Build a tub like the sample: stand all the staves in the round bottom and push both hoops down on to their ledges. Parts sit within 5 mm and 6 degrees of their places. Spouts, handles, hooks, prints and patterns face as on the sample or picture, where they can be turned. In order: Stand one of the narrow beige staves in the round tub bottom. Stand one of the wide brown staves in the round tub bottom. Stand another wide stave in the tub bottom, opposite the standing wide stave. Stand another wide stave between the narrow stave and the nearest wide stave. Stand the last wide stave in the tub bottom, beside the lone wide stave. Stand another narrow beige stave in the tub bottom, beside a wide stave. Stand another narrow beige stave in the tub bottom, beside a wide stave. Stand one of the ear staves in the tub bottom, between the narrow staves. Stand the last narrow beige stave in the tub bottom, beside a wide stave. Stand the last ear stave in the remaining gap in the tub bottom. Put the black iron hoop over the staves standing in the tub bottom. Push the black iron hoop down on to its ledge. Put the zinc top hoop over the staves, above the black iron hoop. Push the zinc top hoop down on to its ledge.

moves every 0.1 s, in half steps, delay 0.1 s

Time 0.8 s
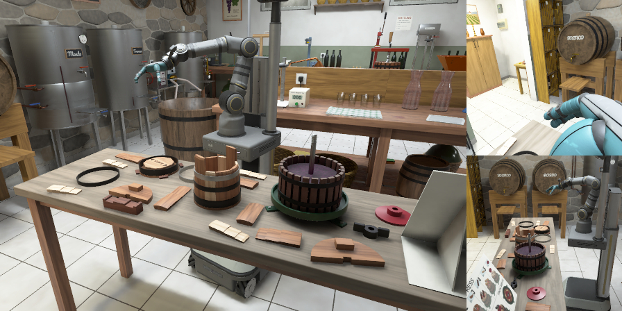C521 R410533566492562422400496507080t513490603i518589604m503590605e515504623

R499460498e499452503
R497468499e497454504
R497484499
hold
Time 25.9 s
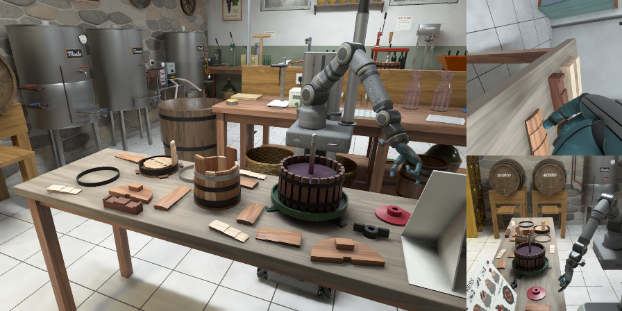C521 R643605477463580452589515456044t513500605i513578606m505536562e616510563

R521512455475526488500
R511508474483516493500
R502502487
R498500496497502499500
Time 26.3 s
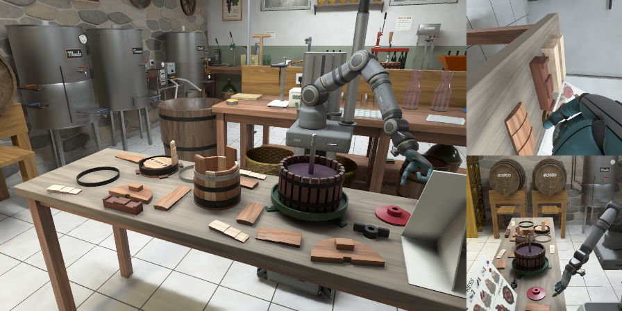C521 R648607468461575447581500441044t513500605i513578606m505536562e630518564

R497500499
hold
R498500496
R506510474500498500500
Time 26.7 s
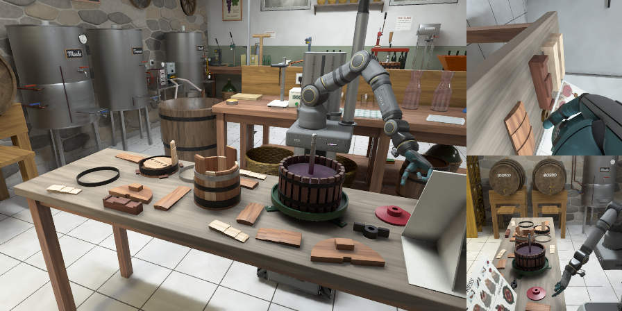C521 R648607467461575447580500441044t513500605i513578606m505536562e630519564

R516522446500494500500
R524534419502488499500
R527538411500484500500
R517546427500486500500
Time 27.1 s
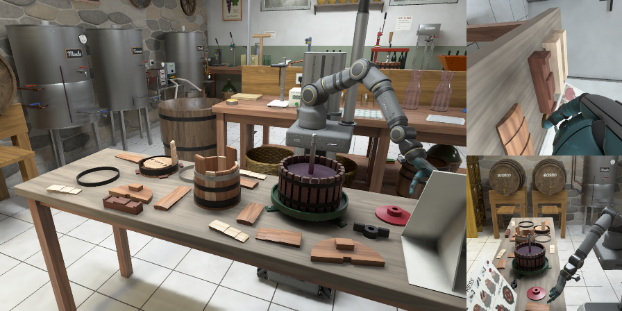C521 R652611459462575446582500443044t513500605i513578606m505536562e629526558

R511552453500490500500
R504548478499494498500
R502538492
R499522498
